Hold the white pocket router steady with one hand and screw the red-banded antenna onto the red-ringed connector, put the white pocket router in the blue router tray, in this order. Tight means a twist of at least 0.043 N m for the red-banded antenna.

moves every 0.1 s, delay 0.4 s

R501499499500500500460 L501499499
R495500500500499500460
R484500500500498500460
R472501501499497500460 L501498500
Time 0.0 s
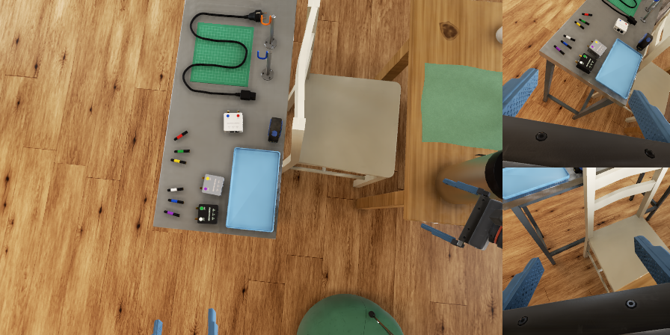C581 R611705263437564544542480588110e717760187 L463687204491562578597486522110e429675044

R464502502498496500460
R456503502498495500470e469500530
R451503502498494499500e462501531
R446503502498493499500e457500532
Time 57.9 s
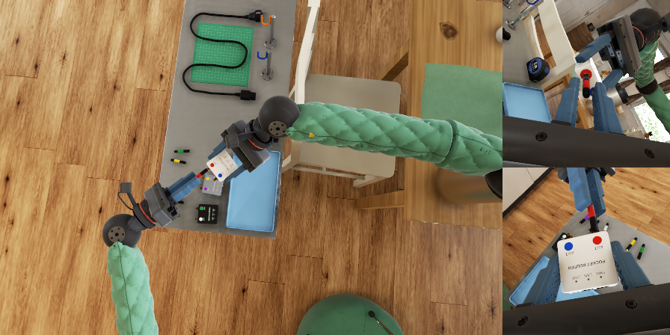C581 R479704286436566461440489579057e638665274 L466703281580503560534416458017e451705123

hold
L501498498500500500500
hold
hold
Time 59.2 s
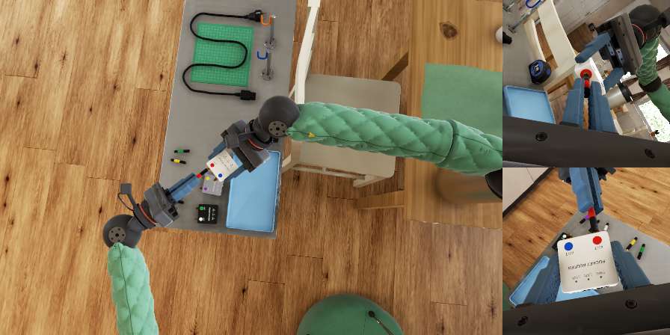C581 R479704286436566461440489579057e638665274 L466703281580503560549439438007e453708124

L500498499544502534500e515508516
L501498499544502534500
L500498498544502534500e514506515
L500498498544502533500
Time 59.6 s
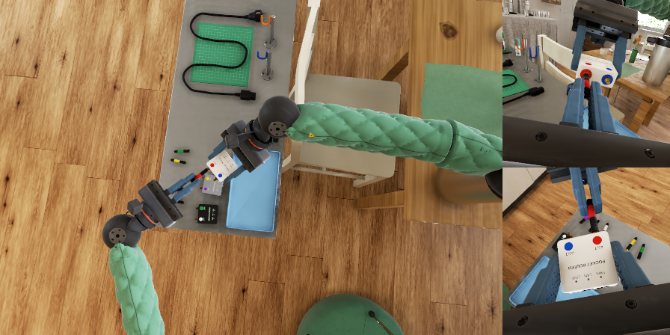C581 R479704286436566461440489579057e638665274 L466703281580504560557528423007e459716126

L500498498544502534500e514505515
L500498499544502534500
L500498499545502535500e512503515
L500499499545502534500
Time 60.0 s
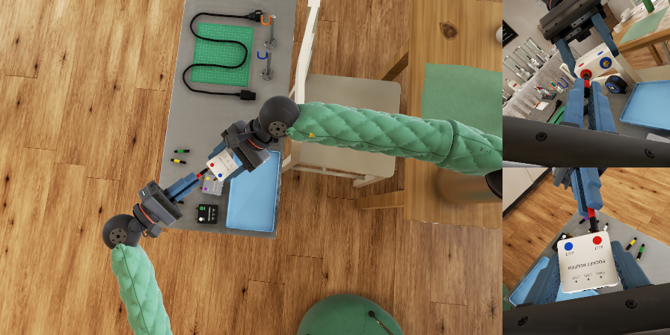C581 R479704286436566461440489579057e638665274 L466703281580503560524590463007e464720128

L500498498545501534500
L500497498544501534500e511501513
L500497498545501535500
L500497499543502534500
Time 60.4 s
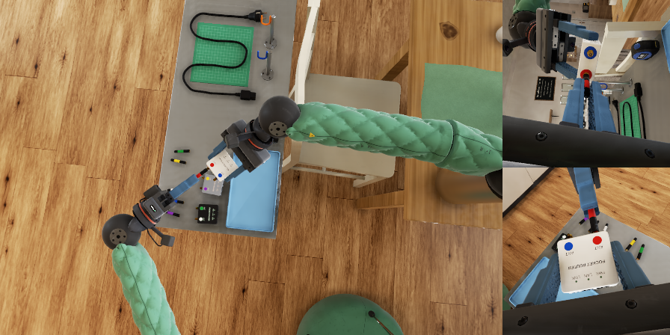C581 R479704286436566461440489579057e638666274 L466703281580503560475593529007e468724131

L500499499544502534500e509499514
L500498499545502534500
L500498498544502534500
L500497498544501534500
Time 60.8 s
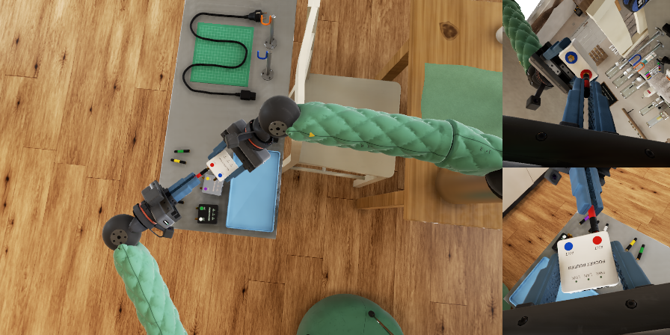C581 R479704286436566461440489579057e638665274 L466703281580503560442535574007e472726133

L500498498545502534500e508497512
L500498498544502533500
L500497498545502534500
L500498498544502534500e506496511
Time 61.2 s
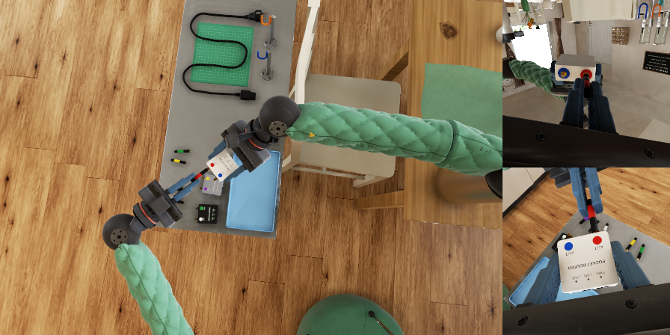C581 R479704286436566461440489579057e638666274 L466703281580504560448453572007e476729135

L500498498534501527500
L500498498517500513500
hold
hold
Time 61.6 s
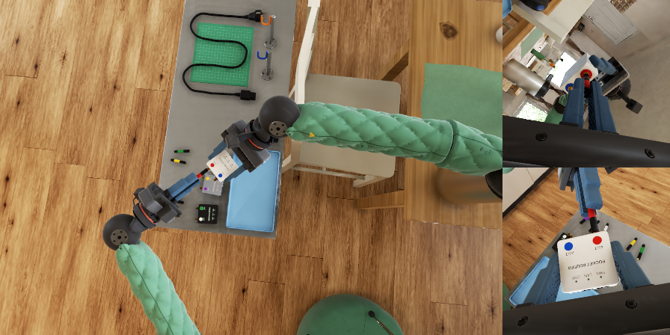C581 R479704286436566461440489579057e638666274 L466703281580503560487403522007e479730137

hold
hold
L499498498
L498498497
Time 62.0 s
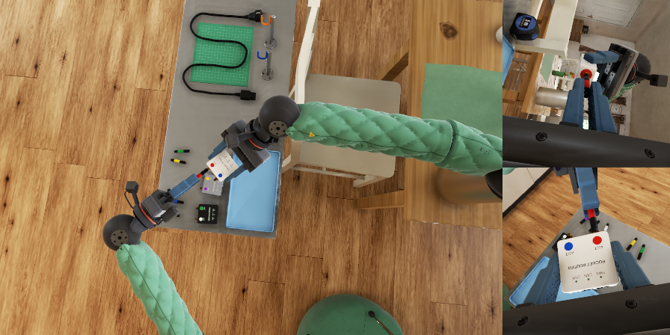C581 R479704286436566460440489579057e638666274 L466703281580503560505400499007e479730137

hold
hold
hold
L499498498501500500514
L499498498501500500510
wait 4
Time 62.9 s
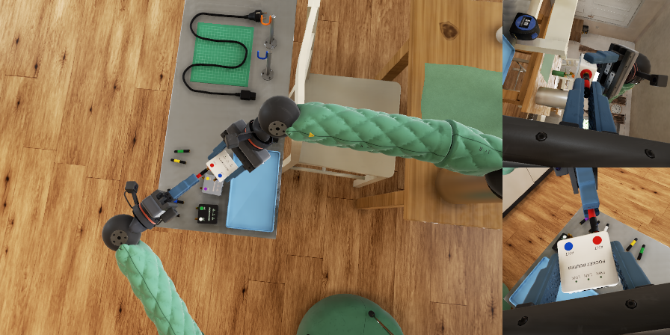C581 R479704286436566461440489579057e638666274 L466703281580503560505400499007e479730137

L501498498490500492500
L501498498473499479500
L500498498461499470500
L499498498456499466500e492488503
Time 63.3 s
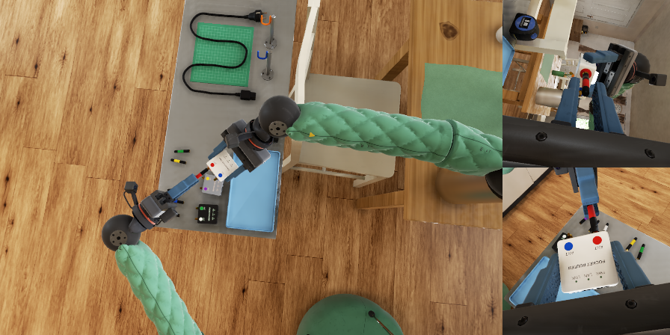C581 R479704286436566461440489579057e638665274 L466703281580503560505400498017e479730137

L499498499456498465500
L499498498456498466500
L501498498455498465500e493490503
L500498499455498465500
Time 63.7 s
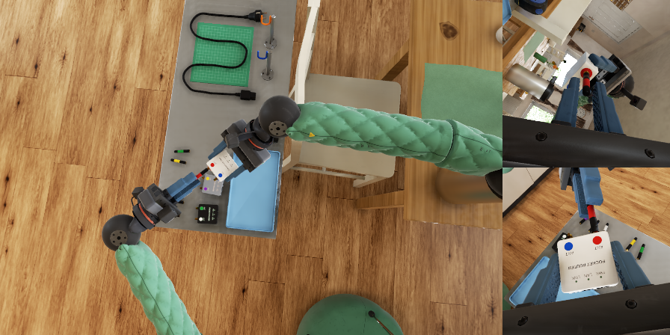C581 R479704286436566461440489579057e638665274 L466703281580503560468418548017e477729136

L499498498456498465500
L500498498457499466500e493489504
L500498498456499465500
L500498498456498466500
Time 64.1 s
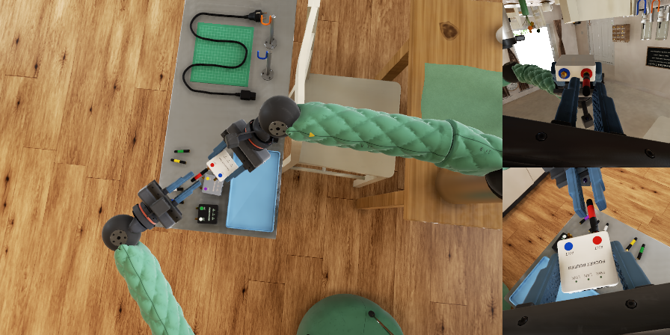C581 R479704286436566461440489579057e638665274 L466703281580503560440488579017e474727134

L500499498455498465500e492488503
L500498498456499465500
L500498498457499466500
L500498499456498465500e492487504
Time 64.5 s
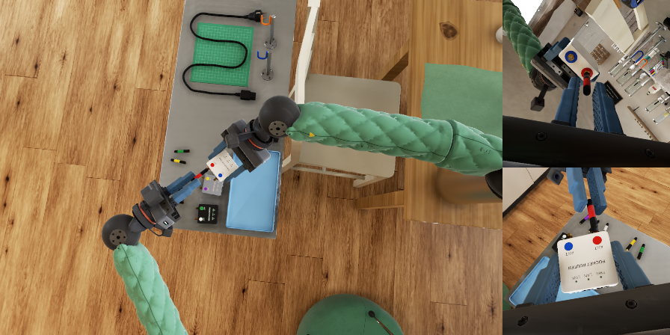C581 R479704286436566461440489579057e638665274 L466703281580503560453565559017e470725132

L499498499456498466500
L500498498456499466500
L500498498457498466500
L500498498457498466500e493487504
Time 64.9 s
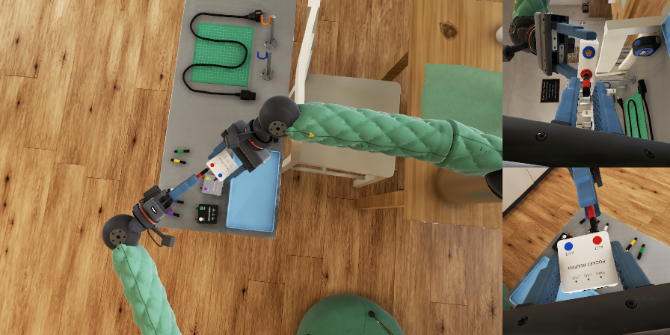C581 R479704286436566461440489579057e638665274 L466703281580503560497600500017e466722129

L500498498456498465500
L500498498456499466500
L500498499456499466500e494484506
L500498499455498465500
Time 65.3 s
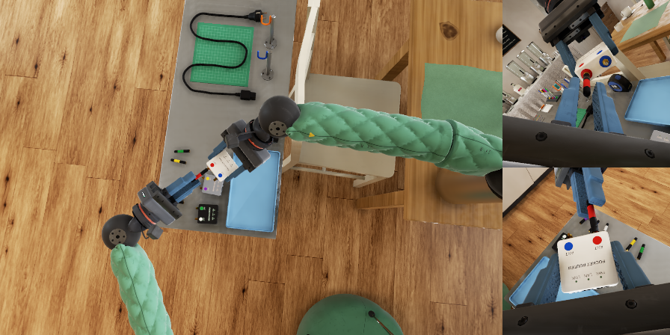C581 R479704286436566461440489579057e638665274 L466703281580503560542569441017e461718127

L500499498456498466500
L500498498456498465500e494485506
L501498499457498466500
L500498498457498466500
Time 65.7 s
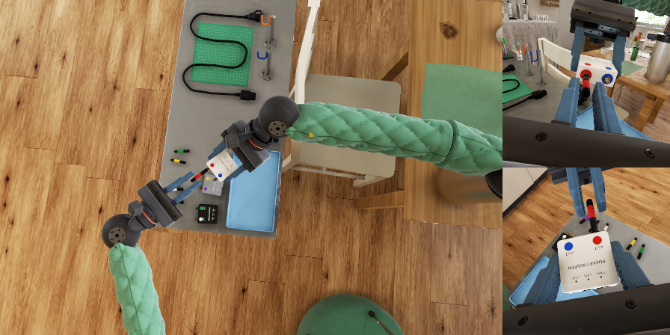C581 R479704286436566461440489579057e638665274 L466703281580503560560493420017e457713125

L501498498466499474500e497486509
L500498499483500487500
hold
hold
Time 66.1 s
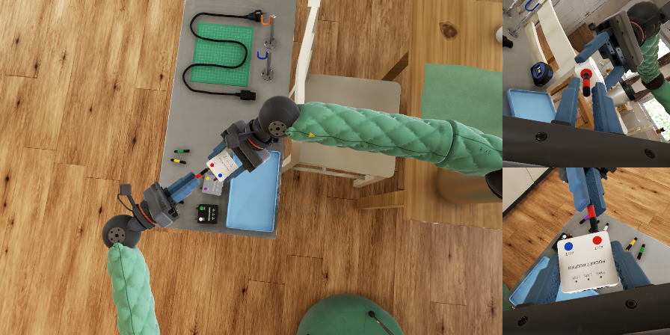C581 R479704286436566461440489579057e638665274 L466703281580503560543428446017e453708124

L500499498500500501483
hold
hold
hold
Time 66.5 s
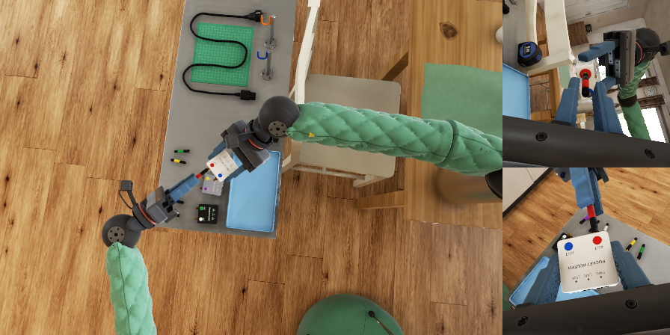C581 R479704286436566461440489579057e638665274 L466703281580503560529411465017e451705123

L501498499510500507500
L501498499528501521500
L501498499540501531500e514513515
L501498499545502534500
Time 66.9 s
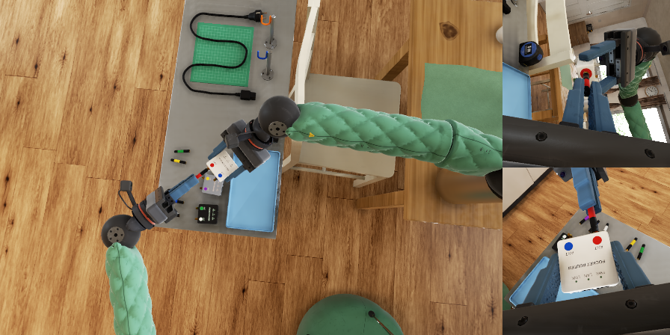C581 R479704286436566461440489579057e638665274 L465703280580503560529411466007e451705123

L501498499544502534500
L501498499544501534500e515511515
L501498499545502534500
L500498498544502533500
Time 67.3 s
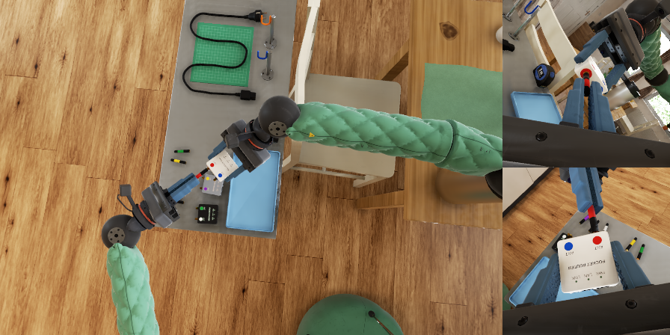C581 R479704286436566461440489579057e638665274 L465703280580503560555457429007e455710124

L500498499544502534500e515509516
L500498499544502534500
L500498499544502534500e513505515
L501498498544501534500
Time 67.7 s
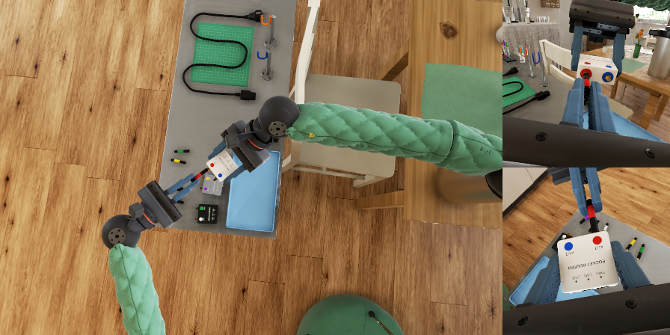C581 R479704286436566461440489579057e638665274 L466703280580503560555538425007e460716126

L500498498544501534500
L500498499544502534500e514503516
L500498499544502534500
L500498499544502534500
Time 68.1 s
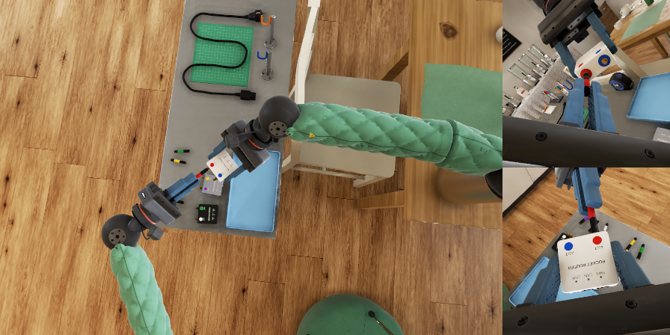C581 R479704286436566461440489579057e638665274 L466703280580503560518594471007e464720128

L500498498544502534500e511502514
L500498499544502534500
L500498499544501533500
L500497498545501534500e510500513
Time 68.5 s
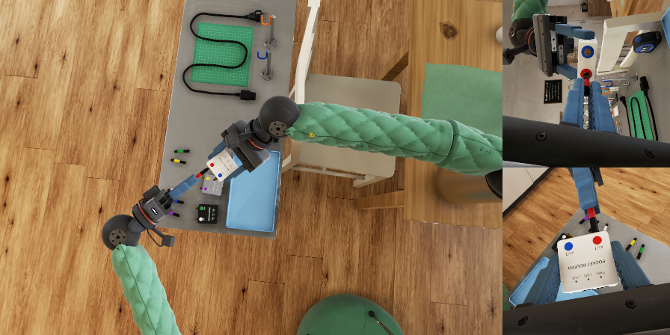C581 R479704286436566461440489579057e638665274 L466703281580503560475593528007e467723130

L500498498544501534500
L500498498544502534500
L500499498544502534500
L500498499544501535500e507497512
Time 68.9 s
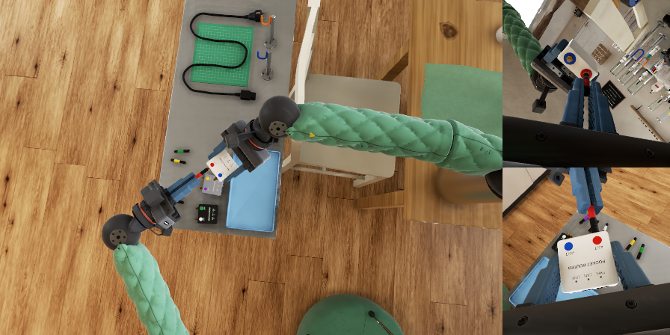C581 R479704286436566461440489579057e638665274 L466703281580503560441524577007e472727133

L500497499545501535500
L500498498545502535500
L500498498544502534500e506497512
L500498498544501534500
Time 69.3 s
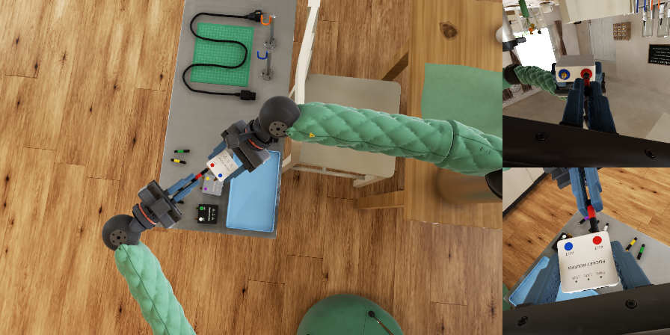C581 R479704286436566461440489579057e638665274 L466703281580503560451446568007e476729135

L500498498534501526500
L500498499518501513500
hold
hold
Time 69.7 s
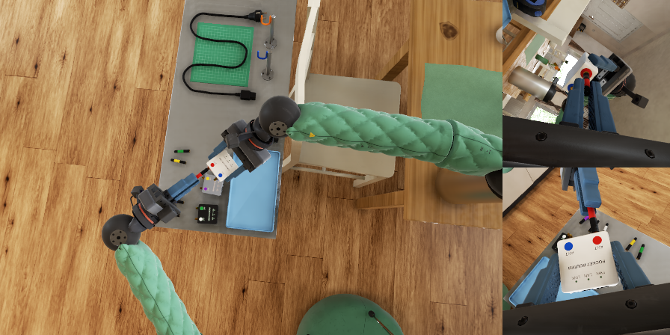C581 R479704286436566461440489579057e638666274 L466703280580503560493401514008e479730137

L500498498500499500500
hold
hold
L500498499500500500517
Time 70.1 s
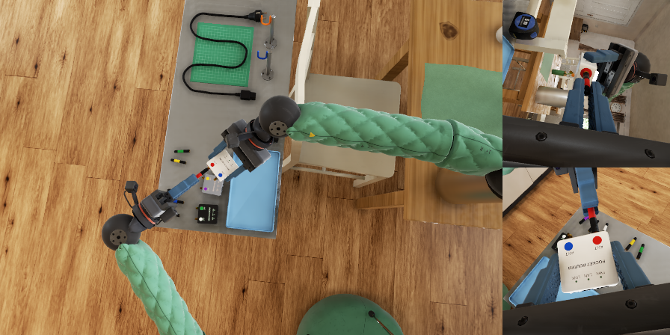C581 R480704286436566461440489579057e638665274 L466703281580503560504400499007e480730138

hold
hold
hold
hold
hold
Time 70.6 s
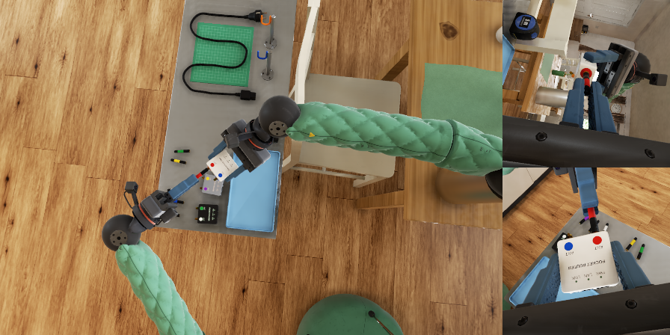C581 R479704286436566461440489579057e638666274 L466703281580503560505400499007e480730138

L493498493
L481498483
L470497475
L466497471e483489491
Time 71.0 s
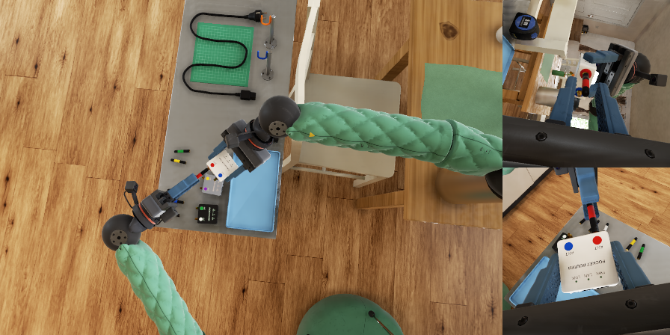C581 R479704286436566461440489579057e638666274 L466703281580503560505400499024e480730138

L467497472e483488491
L473497478e487488496
L484498486
hold
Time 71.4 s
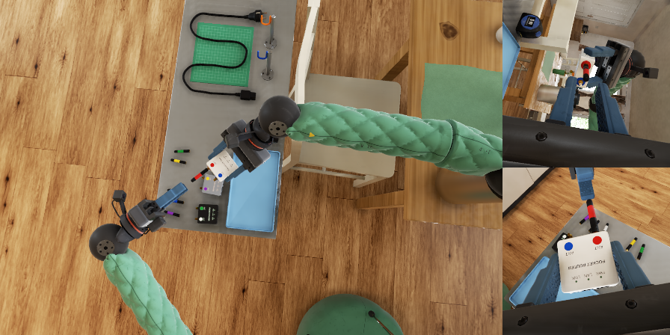C581 R479704286436566461440489579057e638665274 L455702272580503560505400499024e475730133

R501498499
R501498499
hold
R500498498e490501498
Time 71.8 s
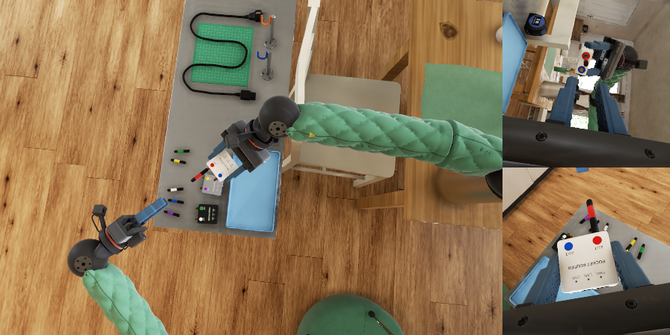C581 R479704286436566461440489579057e638665274 L447702266580503560504400499024e471728129

Re490493499 L500498499
Re488486500
Re487487500 L500498498
hold
hold
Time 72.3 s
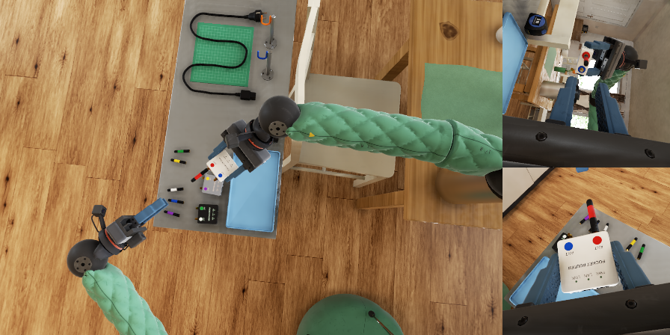C581 R479704286436566461440489579057e638665274 L447702266580503560504400499024e471728129

hold
hold
R505505496500504500500
R511512493499508499500
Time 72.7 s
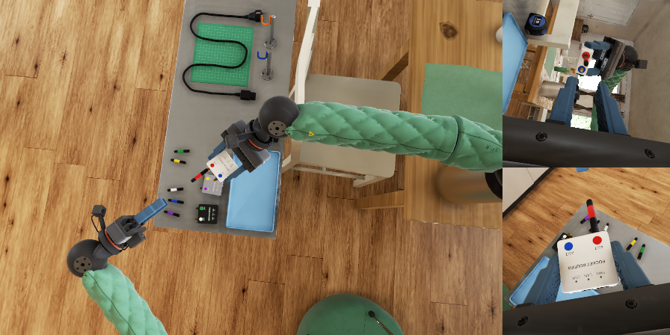C581 R479704286436566461440489579057e638658275 L447702266580503560504400499024e471729129

R517519490498511499500
R521524488498514498500 L501498499
R524529486498516498500
R527532485497518498500
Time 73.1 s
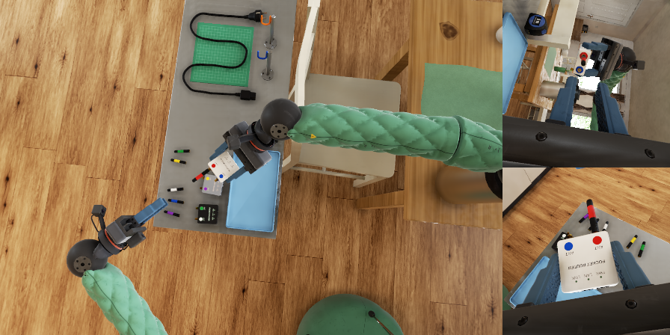C581 R481707285434566464445490583057e642658275 L447702266580503560504400499024e471729129

R528534484497519498500e516489501
R527534485497519498500e507480501
R522532487497516498500e499483500 Le500492507
R518533489498514497500e497502500 L499499498e499491507
